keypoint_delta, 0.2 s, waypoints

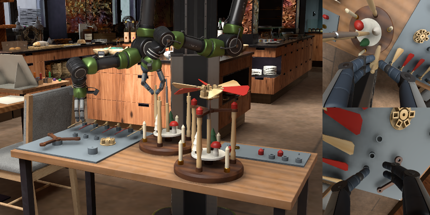R -364 441 1886, 0 100 -7, 4 -7 -100, 29, tips 0 -24 146, 12 22 147, -12 22 146. L -31 316 1837, 13 99 -2, -98 13 15, 6, tips 0 12 144, 12 -11 145, -12 -11 146. Base. Camera 539, 0 21 98, 100 1 0

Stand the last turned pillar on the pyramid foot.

R500500500500500500500500500t500500500i500500500m500500500 L500500500506500500494501502t500485494i500514494m500515493 B500500500
